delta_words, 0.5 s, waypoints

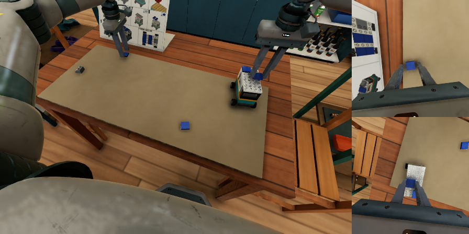R 298 370 425, 0 100 0, -99 0 17, 31. L -273 478 724, 1 100 0, -19 0 -98, 50. Base. Camera 513, 0 84 54, 100 0 0

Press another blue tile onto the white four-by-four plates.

R down 3 away 1 tipaway 0 close 31 L left 1 down 1 away 1 tipaway 0 B500500500
